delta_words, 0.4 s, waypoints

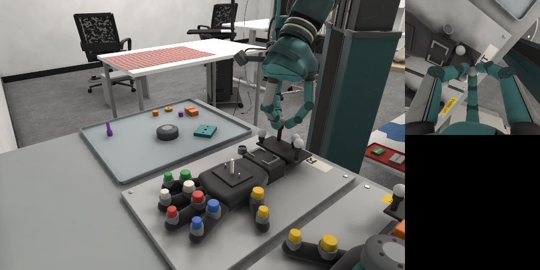R 155 237 501, 0 100 0, 79 0 61, 12, tips 0 -15 151, 13 8 152, -11 7 152. Base. Camera 332, -1 47 88, 100 3 0

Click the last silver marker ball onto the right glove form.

R down 1 tipaway 0 open 7t500498500i504502500m495503500 B500500500
